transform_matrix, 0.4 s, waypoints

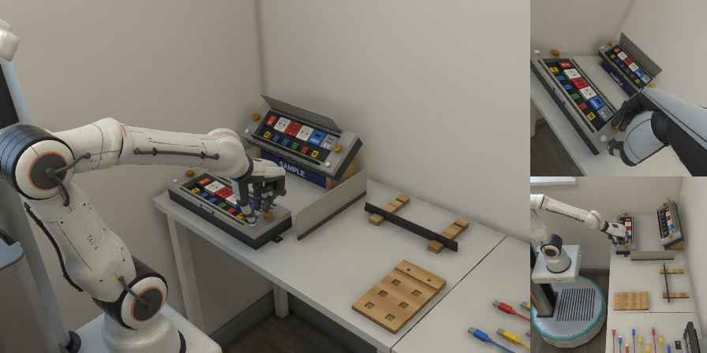R 473 77 107, 5 1 -100, 95 32 5, 30, tips 21 41 176, 34 92 178, 9 92 177, -14 58 90, -30 56 82. Base. Camera -303 -835 929, 57 64 -52, 71 -70 -8
matrix: -0.321 0.946 0.051 0.473 0.947 0.321 0.015 0.077 -0.002 0.053 -0.999 0.107; gripper: 0.030; thumb: 0.021 0.041 0.176; index: 0.034 0.092 0.178; middle: 0.009 0.092 0.177; ring: -0.014 0.058 0.090; little: -0.030 0.056 0.082
base: 0.000 0.000 0.000

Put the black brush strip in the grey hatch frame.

matrix: -0.194 0.981 0.029 0.587 0.981 0.194 0.006 -0.028 0.000 0.030 -1.000 0.125; middle: 0.008 0.093 0.178; ring: -0.014 0.057 0.094; little: -0.030 0.056 0.085
